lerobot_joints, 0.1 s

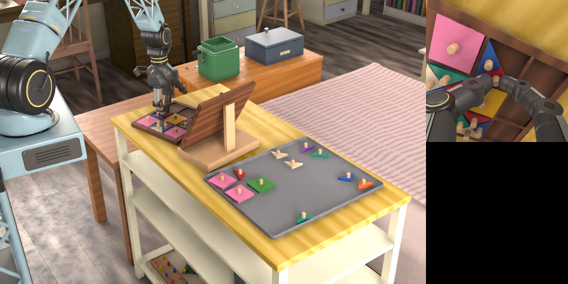R joints -40 48 -2 106 0 26 -7, 556 395 47, 1 -3 -100, 69 72 -1, 5, tips 0 -17 177, 30 126 156, 0 12 179, -30 126 156. Torso joints 575. Base. Camera -34 -1352 983, 35 79 -51, 90 -43 -4
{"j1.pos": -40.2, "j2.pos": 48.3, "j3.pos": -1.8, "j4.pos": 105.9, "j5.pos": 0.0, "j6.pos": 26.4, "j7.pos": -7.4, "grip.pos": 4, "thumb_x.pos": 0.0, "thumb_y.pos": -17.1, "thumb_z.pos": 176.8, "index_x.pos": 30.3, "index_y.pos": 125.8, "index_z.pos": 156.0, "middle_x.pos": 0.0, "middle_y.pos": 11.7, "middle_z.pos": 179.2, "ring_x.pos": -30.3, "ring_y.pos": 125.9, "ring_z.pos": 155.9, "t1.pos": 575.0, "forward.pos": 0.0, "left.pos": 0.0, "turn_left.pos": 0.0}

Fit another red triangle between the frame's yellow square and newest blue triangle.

{"j1.pos": -39.1, "j2.pos": 48.3, "j3.pos": -1.0, "j4.pos": 106.5, "j5.pos": 0.2, "j6.pos": 25.0, "j7.pos": -8.1, "grip.pos": 0, "thumb_x.pos": 0.0, "thumb_y.pos": -9.8, "thumb_z.pos": 174.0, "index_x.pos": 30.3, "index_y.pos": 127.6, "index_z.pos": 154.1, "middle_x.pos": 0.0, "middle_y.pos": -0.4, "middle_z.pos": 174.2, "ring_x.pos": -30.3, "ring_y.pos": 128.3, "ring_z.pos": 153.2, "t1.pos": 575.0, "forward.pos": -0.1, "left.pos": 0.0, "turn_left.pos": 0.0}
